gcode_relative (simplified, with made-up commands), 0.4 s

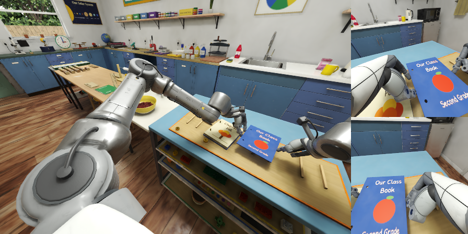R 661 -99 65, 7 49 -87, 84 -50 -21, 0, tips 22 48 87, 18 53 135, 6 47 81, -11 36 72. L 687 58 66, -6 -50 -87, -99 11 0, 18, tips 15 -26 134, 16 -75 135, 7 -47 81, -11 -35 73. Base. Camera 124 54 488, 63 50 -59, 62 -78 0

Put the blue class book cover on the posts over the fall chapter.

T1 G91 G1 X-1.6 Y80.0 Z-0.3 A0.1 B-0.1 C-1.2 S0.0
T2 G91 G1 X0.9 Y80.3 Z-0.9 A0.2 B0.0 C-0.6 S18.8
